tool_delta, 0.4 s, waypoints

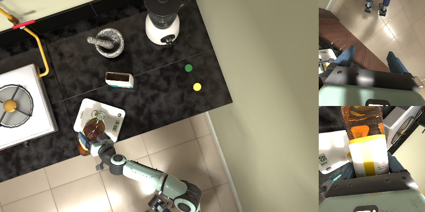R -309 1323 -24, -63 55 54, -74 -63 -23, 77. L -243 1165 -431, 0 100 0, -57 0 -82, 94. Camera 1456, 0 100 7, 100 0 0

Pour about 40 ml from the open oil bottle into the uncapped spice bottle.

R554539531477513518495 L500500500
